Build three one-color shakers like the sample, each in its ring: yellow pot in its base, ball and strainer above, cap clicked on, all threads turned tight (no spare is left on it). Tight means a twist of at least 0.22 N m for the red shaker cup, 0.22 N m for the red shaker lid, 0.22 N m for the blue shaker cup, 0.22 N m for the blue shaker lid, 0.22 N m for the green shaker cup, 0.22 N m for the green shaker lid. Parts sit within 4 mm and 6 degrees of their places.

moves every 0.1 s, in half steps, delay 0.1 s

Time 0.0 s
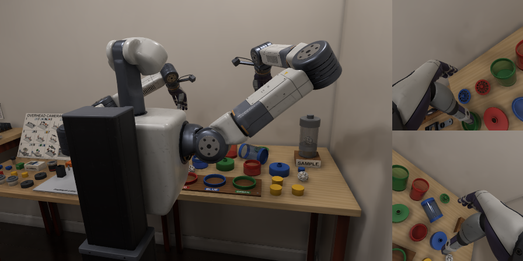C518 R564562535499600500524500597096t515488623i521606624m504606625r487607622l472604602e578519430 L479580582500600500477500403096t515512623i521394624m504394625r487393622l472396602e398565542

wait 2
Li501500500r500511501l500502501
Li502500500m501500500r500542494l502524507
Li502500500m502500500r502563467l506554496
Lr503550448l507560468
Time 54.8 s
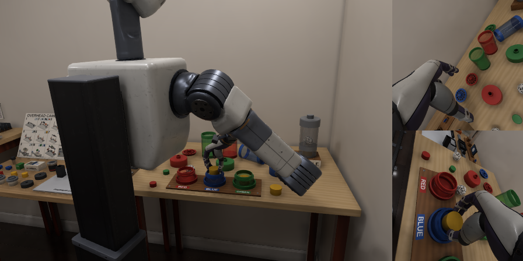C518 R514627510500600500428500569039t515518624i524573626m507572625r490542556l478542551e568593423 L463577565502600502431503428096t515510624i524397625m506396625r490460566l479461559e362541539

R502500499
hold
hold
hold
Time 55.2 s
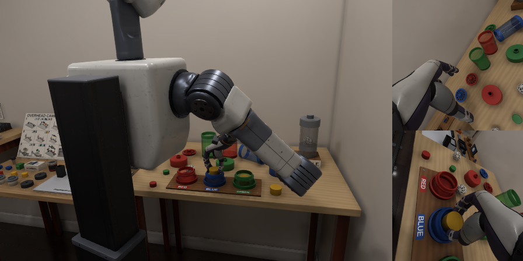C518 R514627510500600500428500569039t515518624i524573626m507572625r490542556l478542551e569593423 L463578565502600502431503428096t515510624i524397625m506396625r490460566l479461559e362541539

R500498500t500507499i500496499m500497499
Rt499500500i500499500m500499500
Rt500498500i500502500m500502500
Rt500496500i500505500m500504500
Rt501492500i500512500m500511500r500499502l500499502
R500498500t500493500i500509500r500497503l500499504
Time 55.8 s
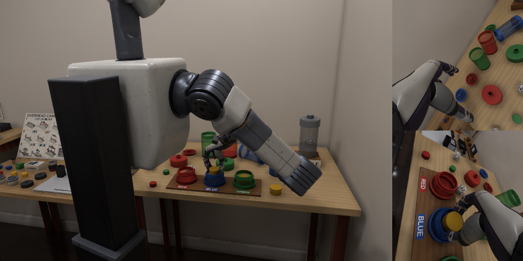C518 R514627510500600500428500569044t515515625i524575626m507575625r490542556l478542551e569593423 L463578565502600502431503428096t515510624i524397625m506396625r490460566l479461559e362541539

R500490500t500497500m500506500r500499506l500499503e496502501
R500482500r500500504l501498503
R498476501r500499503l501498503
R500478500i500499500r500500502
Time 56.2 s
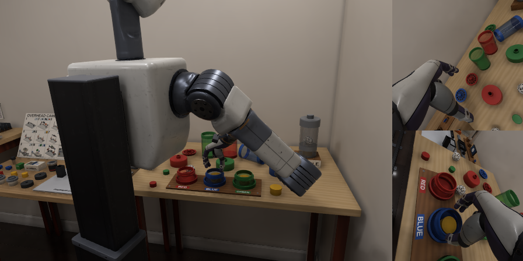C518 R514625510500600500428500569059t515510625i524584626m507584625r490540562l478540555e568593423 L463577565502600502431503428096t515510624i524397625m506396625r490460566l479461559e362541539

Rr500500502
R501498502r500500502l500500502
R500502500r500500502
R500502500
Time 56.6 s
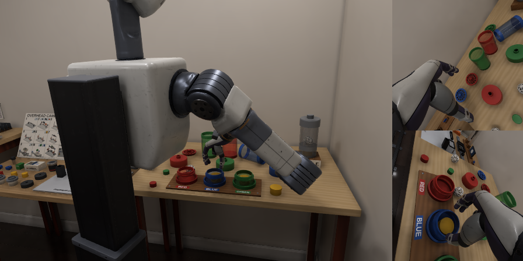C518 R514623510500600500428500569059t515510625i524583626m507584625r490540564l479538558e569592424 L463578565502600502431503428096t515510624i524397625m506396625r490460566l479461559e362541539

Rl500501501
hold
hold
R488506515
R476514528
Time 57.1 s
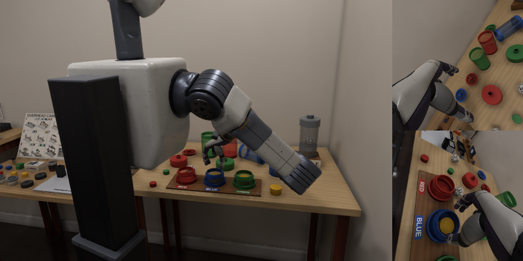C518 R514623510500600500428500569059t515510625i524583626m507584625r490540566l478539560e569592424 L463578565502600502431503428096t515510624i524397625m506396625r490460566l479461559e362541539

R470526534
R474536529
R485538518
R494534507
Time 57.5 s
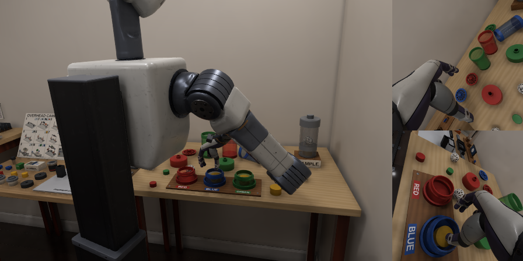C518 R509629516500600500428500569059t515510625i524583626m507584625r490540566l478539560e564596430 L463578565502600502431503428096t515510624i524397625m506396625r490460566l479461559e362541539

R496522500
R495512498
R493504498
R493502498
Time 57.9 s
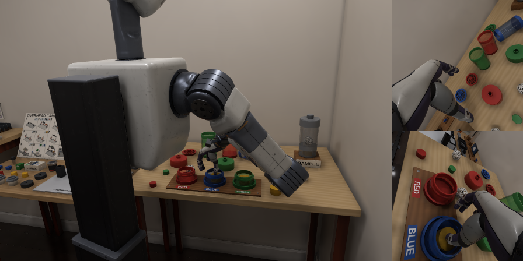C518 R508632517500600500428500569059t515509624i524583626m507584625r490540566l478539560e563597430 L463577565502600502431503428096t515510624i524397625m506396625r490460566l479461559e362541539

R495502498t501501500
hold
Rt501502500
hold
hold
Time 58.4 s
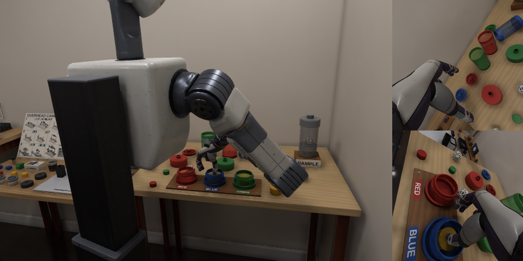C518 R507632516501600500428500569059t514510624i524583626m507584625r490540566l478539560e562597430 L463578565502600502431503428096t515510624i524397625m506396625r490460566l479461559e362541539

R500494500
R500484500
R500470500
R500462500t500499500
R500466500
